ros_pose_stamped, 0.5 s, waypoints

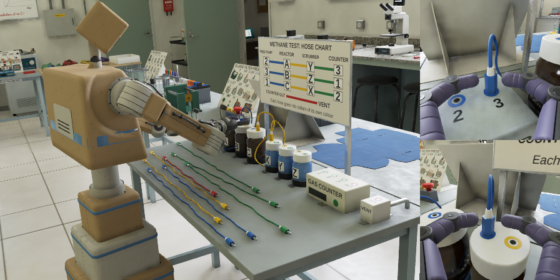R 628 -28 160, 96 29 0, 29 -96 0, 26, tips 0 -22 130, 0 21 130. L 665 166 98, 88 -48 0, -48 -88 0, 26, tips 0 22 130, 0 -21 131. Base. Camera -549 -1544 629, 53 80 -28, 82 -57 -7
right_pose: {position: {x: 0.6283, y: -0.0281, z: 0.1598}, orientation: {x: -0.700, y: -0.102, z: -0.700, w: 0.103}}
right_gripper: {position: 0.0260}
right_thumb: {thumb_x: 0.0000, thumb_y: -0.0217, thumb_z: 0.1300}
right_index: {index_x: 0.0000, index_y: 0.0209, index_z: 0.1303}
left_pose: {position: {x: 0.6651, y: 0.1665, z: 0.0975}, orientation: {x: 0.687, y: -0.174, z: 0.684, w: 0.175}}
left_gripper: {position: 0.0261}
left_thumb: {thumb_x: 0.0000, thumb_y: 0.0219, thumb_z: 0.1301}
left_index: {index_x: 0.0000, index_y: -0.0208, index_z: 0.1309}
base: {forward: 0.0000, left: 0.0000, turn_left: 0.000}

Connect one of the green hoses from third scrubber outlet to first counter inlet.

right_pose: {position: {x: 0.5092, y: -0.1076, z: 0.1593}, orientation: {x: -0.691, y: -0.360, z: -0.618, w: 0.107}}
right_gripper: {position: 0.0257}
right_thumb: {thumb_x: 0.0000, thumb_y: -0.0220, thumb_z: 0.1299}
right_index: {index_x: 0.0000, index_y: 0.0206, index_z: 0.1301}
left_pose: {position: {x: 0.5636, y: 0.2430, z: 0.1238}, orientation: {x: 0.713, y: -0.413, z: 0.552, w: 0.127}}
left_gripper: {position: 0.0260}
left_index: {index_x: 0.0000, index_y: -0.0206, index_z: 0.1310}
